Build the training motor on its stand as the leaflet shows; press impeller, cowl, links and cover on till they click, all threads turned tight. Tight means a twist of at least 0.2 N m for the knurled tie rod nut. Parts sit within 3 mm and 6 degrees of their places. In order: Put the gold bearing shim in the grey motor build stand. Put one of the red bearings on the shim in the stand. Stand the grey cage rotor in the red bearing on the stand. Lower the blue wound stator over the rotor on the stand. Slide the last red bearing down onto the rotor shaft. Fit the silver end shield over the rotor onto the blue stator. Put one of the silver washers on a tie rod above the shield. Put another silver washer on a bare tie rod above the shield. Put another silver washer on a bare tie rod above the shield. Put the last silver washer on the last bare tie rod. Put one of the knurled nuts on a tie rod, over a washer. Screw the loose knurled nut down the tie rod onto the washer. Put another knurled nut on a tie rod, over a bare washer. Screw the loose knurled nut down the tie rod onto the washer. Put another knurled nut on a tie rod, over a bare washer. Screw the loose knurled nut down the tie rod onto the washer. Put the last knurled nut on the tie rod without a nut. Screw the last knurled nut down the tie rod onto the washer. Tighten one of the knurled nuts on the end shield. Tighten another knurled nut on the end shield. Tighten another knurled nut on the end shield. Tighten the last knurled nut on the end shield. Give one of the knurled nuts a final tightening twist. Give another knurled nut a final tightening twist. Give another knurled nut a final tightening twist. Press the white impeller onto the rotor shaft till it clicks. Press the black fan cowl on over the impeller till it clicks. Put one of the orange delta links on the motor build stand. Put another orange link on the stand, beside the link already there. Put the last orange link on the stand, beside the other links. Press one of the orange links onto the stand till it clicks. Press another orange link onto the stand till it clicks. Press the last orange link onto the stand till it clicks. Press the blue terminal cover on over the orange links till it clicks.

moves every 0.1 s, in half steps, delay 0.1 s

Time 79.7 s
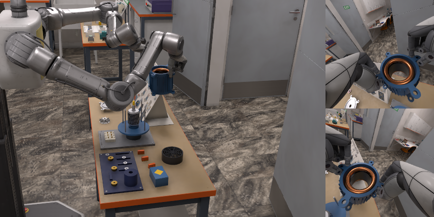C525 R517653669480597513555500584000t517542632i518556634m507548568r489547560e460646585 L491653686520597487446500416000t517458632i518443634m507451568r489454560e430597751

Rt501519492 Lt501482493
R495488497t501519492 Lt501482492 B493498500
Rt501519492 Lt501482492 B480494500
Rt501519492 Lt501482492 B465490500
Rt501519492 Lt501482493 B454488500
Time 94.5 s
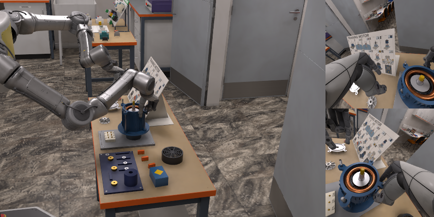C525 R485699656475597505554510583021t514525634i516577635m507547580r489544571e421662573 L455684690513597482443492418021t514475635i516423636m507453580r489457571e389613752

Lt500501500i500499500m500500501
Lt499508501i501490502m499499512
Lt497520501i502478502m498488534
Lt495529499i504474500m497457549
Lt496526497i507477497m500444539
Li507487497m502454518
Lm503473503
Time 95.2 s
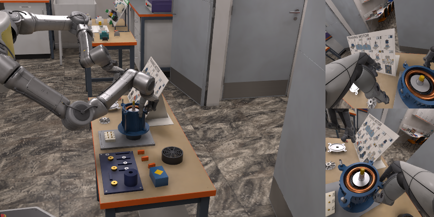C525 R485699656475597505554510583021t514525634i516577635m507547580r489544571e422662573 L455684690513597482443492418084t510504634i521394636m504415633r489457571e389613752

hold
hold
hold
R503474495 L493506521502502500500t501493501i500506501m500503500
R506452491 L490516545503504503500t502490501i500510501m500507500
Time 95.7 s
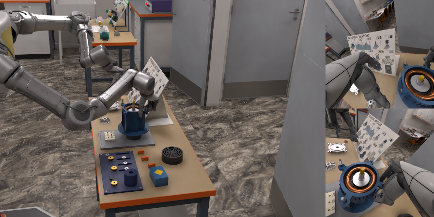C525 R485699656475597505554510583021t514525634i516577635m507547580r489544571e422662573 L455684690513597482443492418104t509510633i525388635m507388636r489457571e389613752

R507436485 L487526569503506503500t502488501i500511501m500510500
R505434477500498498500 L484532583503506503500t502489500i500510500m500510500e450496542
R495440456499496496500 L482536592505506503500t502490500i500510500m500510500e451494538
R485450437499496494500 L482536594507506504500t502490500i500510500m500510500e449498536
R478456420500496492500 L482534592506508501500t502490500i500510500m500511500e450500532
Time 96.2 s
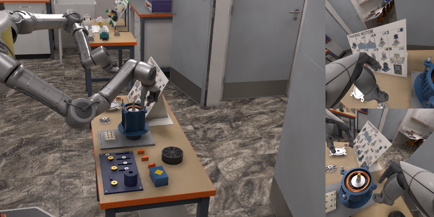C525 R486684650476597504553509584021t514525634i516577635m507547580r489544571e425658568 L452692709509598485439493421074t511493634i525404636m507401636r489457571e378612761

R473458408498494491500 L482536592506508501500t502489500i500510500m500511500e453498529
R470458403498494491500 L484534593506506501500i500504500m500511500
R471458406498494491500 L484536595505506503500t500498500i500505500m500505500
R473460406498494491500 L484536595505506503500t500503500i500501500m500501500
R471460406498494491500 L484536593508506502500t500495499i500505499m500503499e470498514
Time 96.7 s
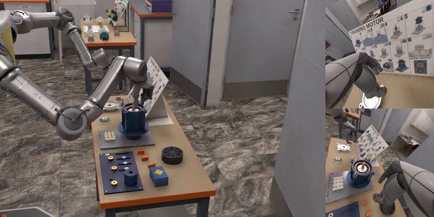C525 R480673627486599503551505586021t514525634i516577635m507547580r489544571e421660547 L448702735505599489434495425047t514480634i525416636m507418636r489457571e364612769

R470462403498494489500 L482536592508506502500t500499500i500502500m500502500
R470466401498494489500 L482534592508506502500t500498500i500502500m500502500
R472474404498494491500 L482534592506506501500i500499500
R472482410499494494500 L482536594506506501500
R477490427499496494500 L484536593506506501500e487512503
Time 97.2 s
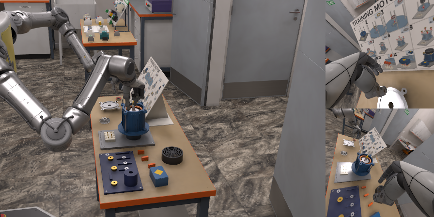C525 R473663602496600501546501589021t514525634i516577635m507547580r489544571e413658525 L444712760502600495430498429043t514479634i525420635m507420635r489457571e355612773

R485496448499498496500 L485534589506506501500e494512501
R492500472 L486534575506504501500
L488538557506504501500
L493540533
L497538514
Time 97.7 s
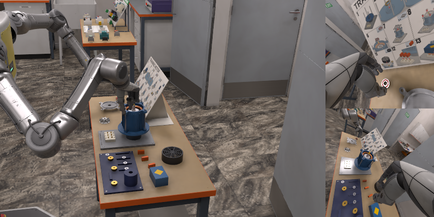C525 R470662591500600500545500590021t514525634i516577635m507547580r489544571e406658516 L440723782500600500426499433044t514479634i525419635m507420635r489457571e352617774

L498522502
L498506498
hold
hold
hold
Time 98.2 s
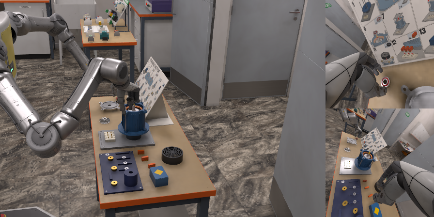C525 R470662591500600500545500590021t514525634i516577635m507547580r489544571e406658516 L440729784500600500426500433044t514479634i525419635m507420635r489457571e352621773

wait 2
Le500510498
Le486528499
Le472546498
Le464554496
Le467556493
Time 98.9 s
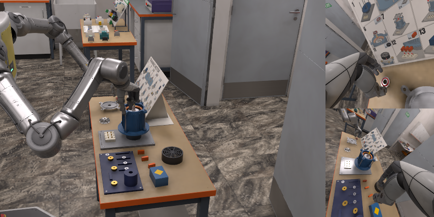C525 R470662591499600500545500590021t514525634i516577635m507547580r489544571e406658516 L440729784500600500426500433044t514479634i525419635m507420635r489457571e348626773

L498498498e472562488
Le473562484
Le474566480
Le475570474
Le478572469
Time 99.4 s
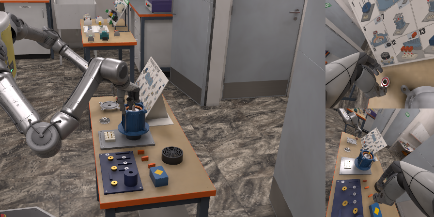C525 R470662591500600500545500590021t514525634i516577635m507547580r489544571e406658516 L440729784500600500426500433044t514479634i525419635m507420635r489457571e339641770

Le483574464
Le487576456
Le492574451
Le500574445
Le505574438
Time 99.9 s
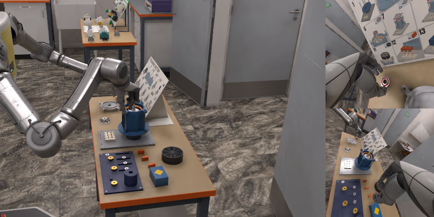C525 R470662591500600500545500590021t514525634i516577635m507547580r489544571e406658516 L440728784500600500426500433044t514479634i525419635m507420635r489457571e333660760

Le513570431
L500496498e520564429
Le529560424
L500498498e528546435
L500498498e520522465
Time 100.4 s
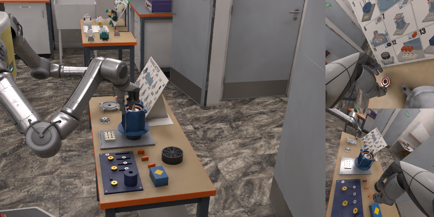C525 R470662591500600500545500590021t514525634i516577635m507547580r489544571e406658516 L440728784500600499426500433044t514479634i525419635m507420635r489457571e336678742

Le510504490
hold
hold
hold
hold
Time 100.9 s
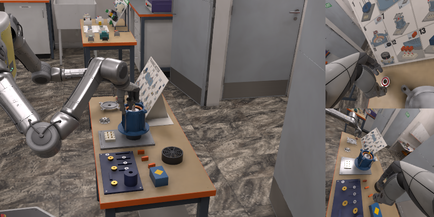C525 R470662591500600500545500590021t514525634i516577635m507547580r489544571e406658516 L440729784500600500426500433044t514479634i525419635m507420635r489457571e337681738

hold
L498512500
L500526500
L498532500
L498526500
L498514500
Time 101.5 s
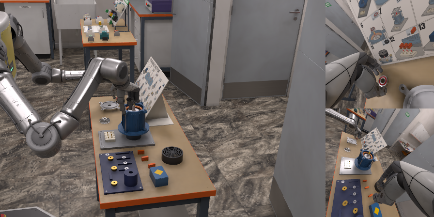C525 R470662591500600500545500590021t514525634i516577635m507547580r489544571e406658516 L440733784500600500426500433044t514479634i525419635m507420635r489457571e338682737

L498502500
hold
Lt500499500i500501500m500502500
Lt501496500i500505500m500505500
Lm500505500
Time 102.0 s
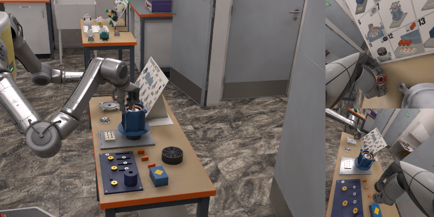C525 R470662591500600500545500590021t514525634i516577635m507547580r489544571e406658516 L440735784500600500426500433043t514479634i525419635m507420635r489457571e338682736

Lt501496500i500505500m500505500
Lt500497500i500505500m500505500
Lt500497500i500505500m500505500
Lt500497500i500505500m500501500
Lt500501500i500505500
